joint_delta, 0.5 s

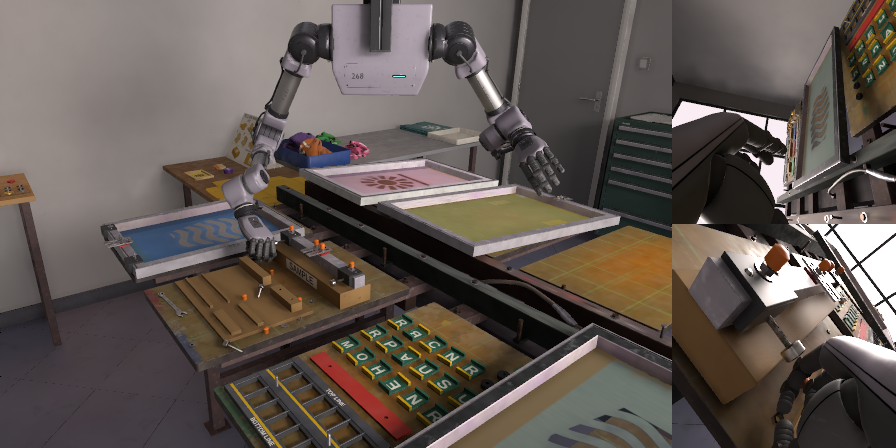R joints -22 26 105 52 -51 -62, 335 -328 9, 16 -8 -98, 59 81 3, 0, tips 16 36 108, 22 55 109, 5 44 69, -11 40 61, -27 38 56. L joints -24 35 132 -11 -51 4, 427 413 282, 42 53 -74, -90 36 -26, 96, tips 15 12 123, 26 -105 124, 5 -106 125, -16 -106 122, -40 -102 103. Torso joints 707. Base. Camera 1685 23 668, -93 -9 -36, -9 100 0

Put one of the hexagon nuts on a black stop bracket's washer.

R457584629489483631500t500503499i500498500m500500498r500501499l500500498 B500500500
